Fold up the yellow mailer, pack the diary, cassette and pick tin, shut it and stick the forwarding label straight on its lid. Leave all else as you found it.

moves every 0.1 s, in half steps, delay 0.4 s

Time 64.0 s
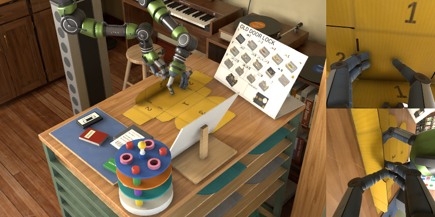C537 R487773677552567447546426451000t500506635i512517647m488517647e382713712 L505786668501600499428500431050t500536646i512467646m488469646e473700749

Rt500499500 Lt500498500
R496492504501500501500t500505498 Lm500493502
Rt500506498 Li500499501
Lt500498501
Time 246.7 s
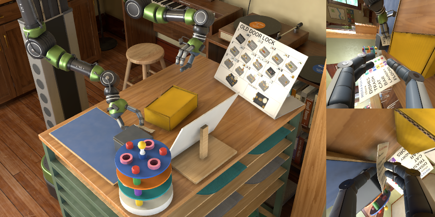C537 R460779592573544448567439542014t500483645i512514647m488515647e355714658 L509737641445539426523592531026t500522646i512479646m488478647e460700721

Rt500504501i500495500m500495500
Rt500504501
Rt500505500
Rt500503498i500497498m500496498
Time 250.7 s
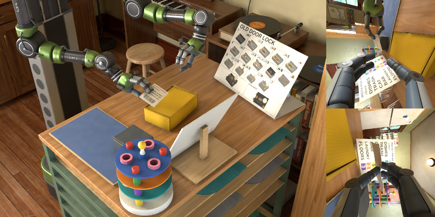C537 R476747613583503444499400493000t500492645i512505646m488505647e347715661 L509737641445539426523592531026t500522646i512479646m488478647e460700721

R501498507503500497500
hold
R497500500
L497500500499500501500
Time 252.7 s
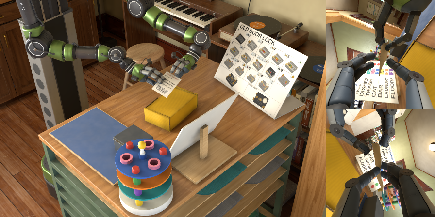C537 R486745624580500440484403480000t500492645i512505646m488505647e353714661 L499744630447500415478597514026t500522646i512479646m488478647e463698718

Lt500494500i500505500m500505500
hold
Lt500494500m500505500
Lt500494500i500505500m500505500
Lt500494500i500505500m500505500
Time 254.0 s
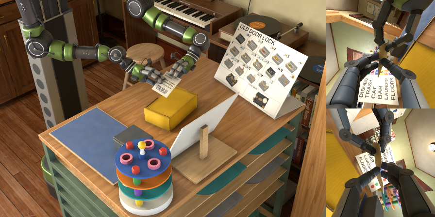C537 R486745624580500440484403480000t500492645i512505646m488505647e353714661 L499744630447500415478597514000t500507646i512491647m488490647e463698718

Li500509496m500510496
Lm500510496
Li500509496
hold
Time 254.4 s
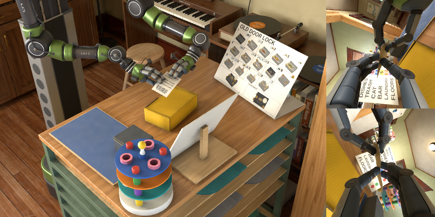C537 R486745624580500440484403480000t500492645i512505646m488505647e353714661 L499744630447500415478597514000t500506646i512492646m488491647e463698718

Li500509496
hold
hold
R497496500t500503499i500497499m500496499
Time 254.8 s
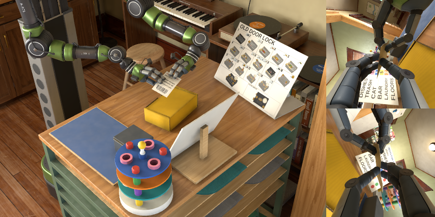C537 R486745624580500440484403480000t500492645i512505646m488505647e353714661 L499744630447500415478597514000t500505645i512492646m488492646e463698718

R497494500t500500499i500499500m500499500
R496490499t500498500i500502500m500502500
R496490499t500497500i500503500m500503500
R496490499t500496500i500505500m500505500
R497490500t500492500i500509500m500510500
R497492500t500492500
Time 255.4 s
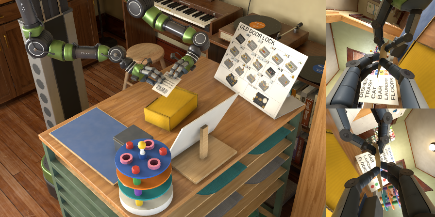C537 R486744624580500440484403480000t500490645i512506647m488505647e353714661 L499744630447500415478597514000t500505645i512492646m488492646e463698718

Rt500493500
Rt500495500
hold
Rt500499500
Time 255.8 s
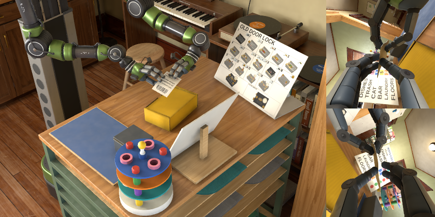C537 R486743624580500440484403480013t500483645i512513647m488513647e353714661 L499744630447500415478597514000t500505645i512492646m488492646e463698718

hold
Rt500501500
Rt500502500
R497500500500496497500t500502500
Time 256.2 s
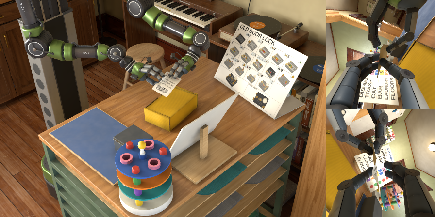C537 R486743624580500440484403480020t500478645i512515647m488516647e353714661 L499744630447500415478597514000t500505645i512492646m488492646e463698718

R496500499501490496500t500502500
R496500499501482493500t500502500
R494498497501478493500
R494498497501476490500
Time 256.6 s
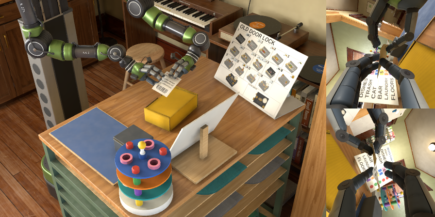C537 R486743624580500440484403480019t500480645i512515647m488516647e353714661 L499744630447500415478597514000t500505645i512492646m488492646e463698718

R494498497501478490500t500501500
R494498497
R497498500500500500500
R499496501499514504500
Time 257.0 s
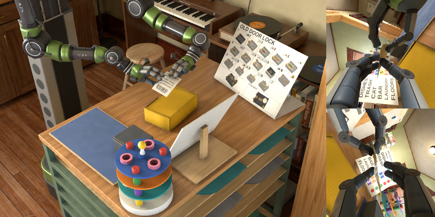C537 R486743623586497449483404477017t500482645i512515647m488516647e350715661 L499744630447500415478597514000t500505645i512492646m488492646e463698718

R500496506497524509500
R500496506499528510500
R500496506497530511500
R501496504497530511500
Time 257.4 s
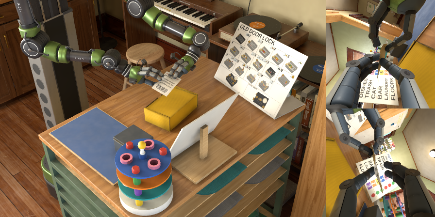C537 R485743623588496452482405476016t500482646i512515647m488516647e349715661 L499744630447500415478597514000t500505645i512492646m488492646e463698718

R501496504497528511500
R501496504499528510500
R500496503499528510500t500499500
hold
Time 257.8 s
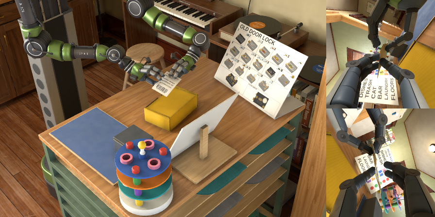C537 R486743624579500439485403480016t500482645i512515647m488516647e353714661 L499744630447500415478597514000t500505645i512492646m488492646e463698718

R499498501499506501500
R496498499501490496500
R494498497501482493500
R493498496501478490500
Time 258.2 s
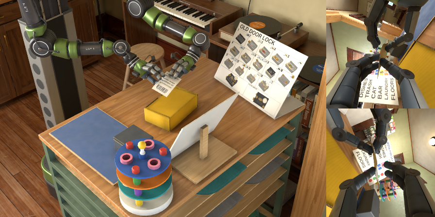C537 R486742624569504428487402483017t500482645i512515647m488516647e359714661 L499744630447500415478597514000t500505645i512492646m488492646e463698718

R494500497501476490500
R494500497500480492500
hold
R497498500500494497500
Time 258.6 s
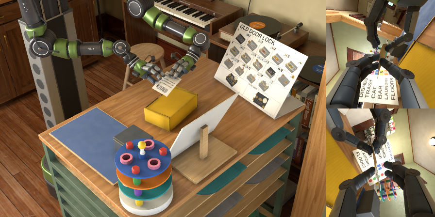C537 R486742624574502433486403482017t500481645i512515647m488516647e356714661 L499744630447500415478597514000t500505645i512492646m488492646e463698718

hold
hold
hold
R496498501
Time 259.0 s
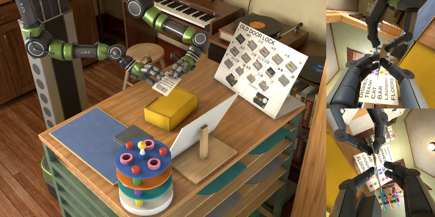C537 R486742623580499439484403480017t500481645i512515647m488516647e353714661 L499744630447500415478597514000t500505645i512492646m488492646e463698718

R493498504
R489498506t500501500
R486498509
R486498509t500501500
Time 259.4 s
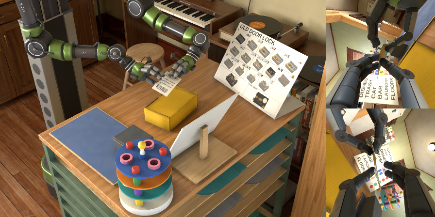C537 R486742624580500440484403480017t500481645i512515647m488516647e353714661 L499744630447500415478597514000t500505645i512492646m488492646e463698718

R485498510
R485500510
R485500510t500502499
R500500497 L497498500500500500500t500489495i500509496m500510495
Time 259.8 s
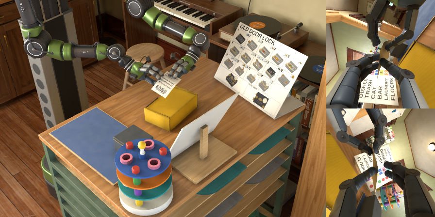C537 R484742625580499440484403480018t500481646i512515647m488516647e351715661 L499744630446500416478597514000t500505645i512493646m488492647e463698718

hold
Rt500503499
Rt500502499
hold
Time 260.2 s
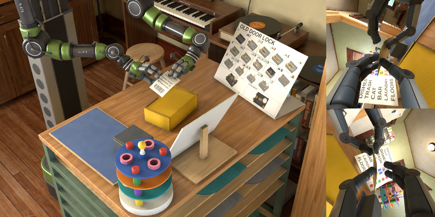C537 R483742626580499440484403480018t500481646i512515647m488516647e350715661 L498744630446500416478597514000t500505645i512493646m488492647e463698717

hold
hold
R494498500
R493498499t500499500 L499498501
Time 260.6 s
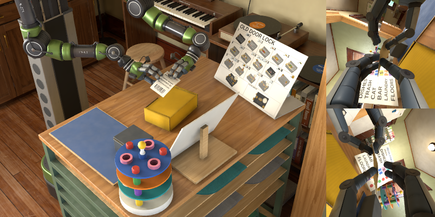C537 R484742625580500440484403480016t500483645i512515647m488516647e351715661 L498744630446500416478597514000t500505645i512493646m488492646e463698717

R490500499
hold
R490502499
R490502499t500501500
R489502497
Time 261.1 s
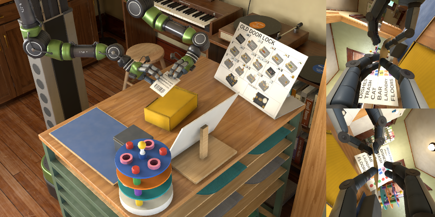C537 R484742625580499440484403480017t500482645i512515647m488516647e350715661 L498744630446500416478597514000t500505645i512493646m488492646e463698717

R487502499
hold
R489502500
Rt500502500
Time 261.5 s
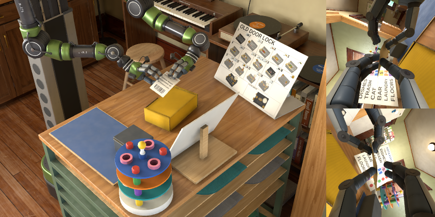C537 R483742624580499440484403480018t500481646i512515647m488516647e350715661 L498744629446500416478597514000t500505645i512493646m488492646e463698717

R497498500
Rt500501500
hold
hold
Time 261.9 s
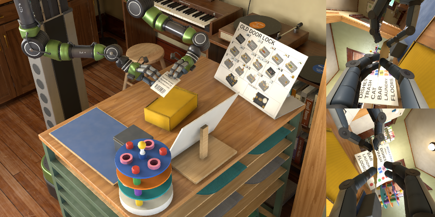C537 R482743624580500440484403480017t500482645i512515647m488516647e349715661 L499744630446500416478597514000t500505645i512493646m488492646e463698717

R490500507
R480500512
R468500516
R456498516
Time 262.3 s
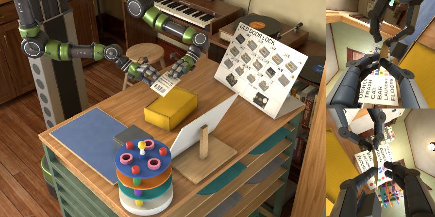C537 R482743624580500440484403480015t500483645i512515647m488516647e349715661 L499744630446500416478597514000t500505645i512493646m488492646e463698717

R446496515
R441494509504502499500
R449496498520512497500 L497500500504500493500
R463498483540524494500 L496500499507500487500
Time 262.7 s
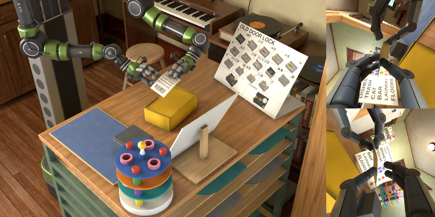C537 R479743626580500440484403480015t500483645i512515647m488516647e345715661 L499744630446500416478597514000t500505645i512493646m488492646e463698717

R478498473555534492500 L497502497508502483500
R484500468564538492500 L497502497508502480500
R488500466566536492500 L499502496510502479500
R488500466569536492500 L497502497510500479500
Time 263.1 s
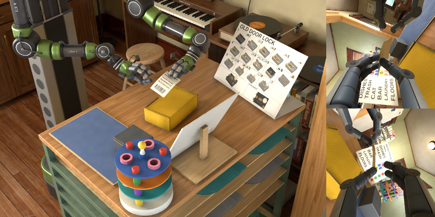C537 R471742627578502437483405475015t500483645i512515647m488516647e338714662 L498744630446502416480597515000t500505645i512493646m488492646e462698718

R488500463571534494500 L497502497510500479500
R488500463571532494500 L494500497510500479500
R492500462572530495500 L496500496510502479500
R498502462572528495500 L494502497510502479500
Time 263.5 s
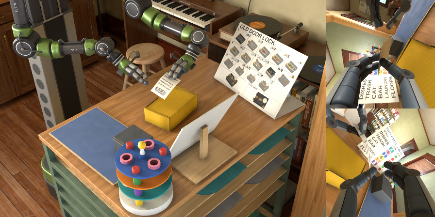C537 R468743621565523427472419449015t500483645i512515647m488516647e341715662 L498745629446512417490597520000t500505645i512493646m488492646e459700718

R504504462574526496500 L497502497510502479500
R511506463574524496500 L497502497510500479500
R517508466575522498500 L497502497510500479500
R522508469575520501500 L496502496510500479500
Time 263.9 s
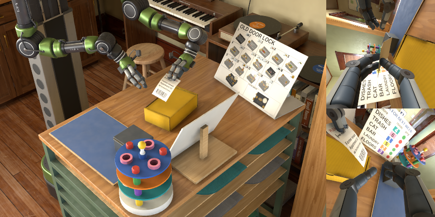C537 R466744615553550431458445428015t500483645i512515647m488516647e346715661 L498746628448523418502597526000t500505645i512493646m488492646e456702719

R525508471575518501500 L496502496511502480500
R528508471575516501500 L496502496510502482500
R529510473576514502500 L497502497508502480500
R531510474576514502500 L497502497508502480500
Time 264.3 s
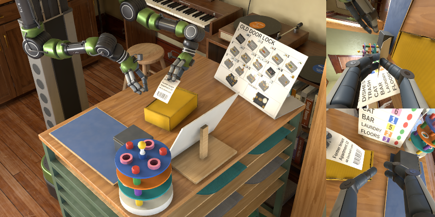C537 R468746610546574450447478418015t500483645i512515647m488516647e356714657 L498747628451533420513594531000t500505645i512493646m488492646e453703719

R531510477576512502500 L496500499507500484500
R531510477576512502500 L497500500
R531510477576510502500
R528510477572510501500
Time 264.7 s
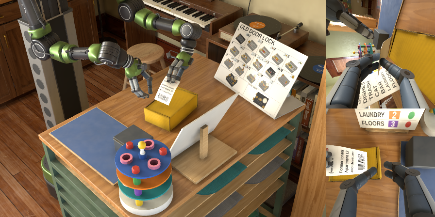C537 R473748606542589481440511421015t500483645i512515647m488516647e368711647 L498747627454543422523590536000t500505645i512493646m488492646e451704719

R520506483552508501500
hold
R501500499511502500500
hold
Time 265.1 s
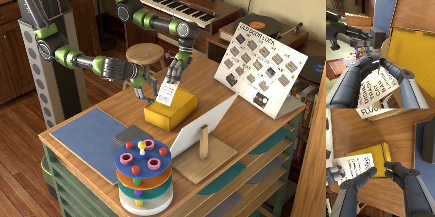C537 R478751603540590517435541437015t500483645i512515647m488516647e378705635 L498748627457547423528588538000t500505645i512493646m488492646e450704719

hold
hold
hold
hold
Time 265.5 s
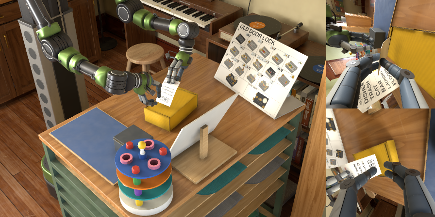C537 R480751601540586532433552447015t500483645i512515647m488516647e381703631 L498748627457547423528588538000t500505645i512493646m488492646e450704719

R499498501
L499498501
hold
hold
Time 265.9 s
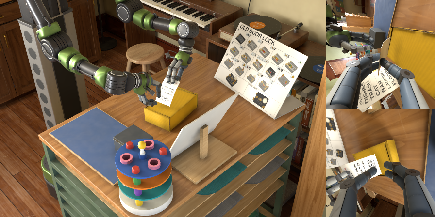C537 R480751602541586532433552447015t500483645i512515647m488516647e381703631 L498748627457547423528588538000t500505645i512493646m488492646e450704719

R509506514 L500518500501500499500
R517514525 L501536501504500496500
R526520534 L506550506508500494500
R527524538 L510554513510500493500
R529524539 L514552520510500493500
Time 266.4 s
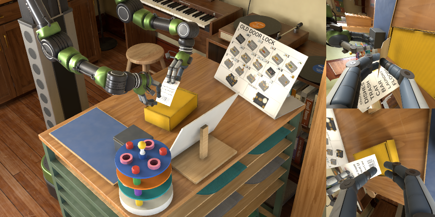C537 R480751602541586532433552447015t500483645i512515647m488516647e381703631 L498748627457547423528588538000t500505645i512493646m488492646e450704719

R529524539 L516552524510500493500
R529522539 L514552525510500493500
R529524539 L512552522508500494500
R529540542 L507536515
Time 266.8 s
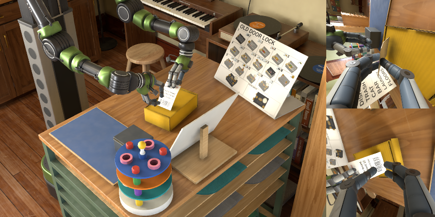C537 R484755606540586532433551447015t500483645i512515647m488516647e383703633 L499756628458551425531586541000t500505645i512493646m488492646e451704718

R527554541 L503520508503500497500
R520554531
R510546518500500500500
R503536508
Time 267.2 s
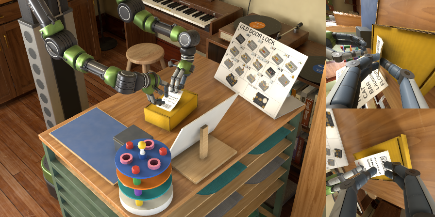C537 R489759613540586532433551447015t500483645i512515647m488516647e385702634 L502764631459556428533583545000t500505645i512493646m488492646e452703718

R499530504
R496524501
Ri500504502m500504501
Ri500507503m500506502
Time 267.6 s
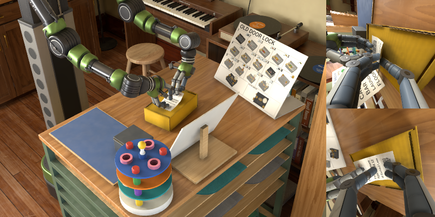C537 R493767617540586532433552447015t500483645i512515647m488516647e389700634 L502766632460557428534582546000t500505645i512493646m488492646e452703718

Ri500510504m500509503
Ri500512505m500510504
Ri500513505m500512505
Ri500515505m500513505 L499498499t500495498i500505498m500506498
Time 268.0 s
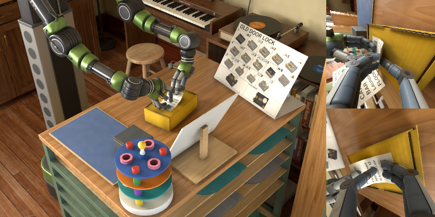C537 R492769617541586532433552447009t500483645i512509643m488510644e390699633 L502766632460557428534582546000t500505645i512493646m488492646e452703717

Ri500516506m500514505 L499496499t500499500i500501500m500501500
R497514506i500517506m500515505 L496494499t500502500i500498500m500498500
Ri500518506m500516505 L494492497t500503500i500497500m500497500
Ri500519506m500516505 L494492497t500504500i500496500m500496500
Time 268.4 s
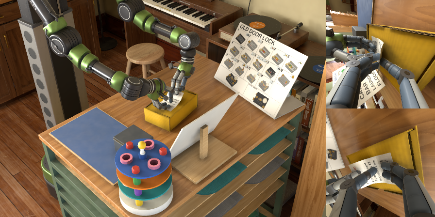C537 R493769617541586531433551447009t500483645i512509644m488510644e390699633 L502766632460557428534582546000t500505645i512493646m488492646e452703717

Ri500519506m500517505 L494492497t500509500i500494500m500494500
Ri500520506m500517505 L496492499t500510500i500496500m500497500
Ri500521506m500518505 Lt500508499m500498500
Rm500518505 L500498503t500505499
